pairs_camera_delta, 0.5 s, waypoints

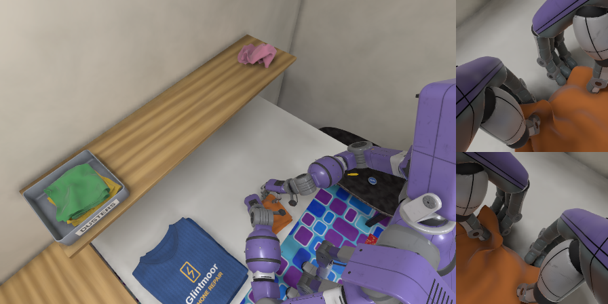R 189 212 1097, -7 66 74, -80 -48 35, 28, tips 15 25 124, 21 68 125, 4 68 125, -12 67 122. L 128 252 1072, 15 53 84, 34 77 -55, 0, tips 16 -46 118, 21 -59 123, 4 -60 122, -12 -64 121. Base. Camera 1826, 0 -56 -83

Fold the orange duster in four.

R: position x=+2 y=+4 z=+3 rotation rx=-0.5 ry=+0.4 rz=-0.3 grip=-14 thumb thumb_x=+0 thumb_y=+8 thumb_z=+0 index index_x=+0 index_y=-8 index_z=+0 middle middle_x=+0 middle_y=-7 middle_z=+1 ring ring_x=+0 ring_y=-10 ring_z=+0 | L: position x=+1 y=+3 z=+3 rotation rx=-0.3 ry=+0.2 rz=-0.2 thumb thumb_x=+4 thumb_y=-24 thumb_z=-14 index index_x=-1 index_y=+21 index_z=-8 middle middle_x=+1 middle_y=+10 middle_z=-2 ring ring_x=+0 ring_y=+7 ring_z=+1 | base forward=+0 left=+0 turn_left=+0.0
